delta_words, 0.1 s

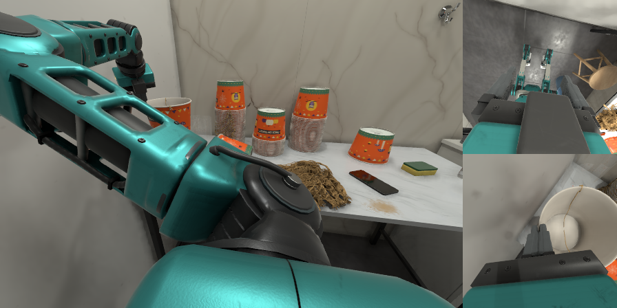R -301 105 606, -23 81 54, 83 -13 55, 4. L -302 173 -39, 0 100 0, 17 0 99, 94. Camera 402, 0 44 90, 100 0 0

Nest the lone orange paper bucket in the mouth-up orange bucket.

R left 8 down 22 near 17 tipaway 0 close 4 L right 0
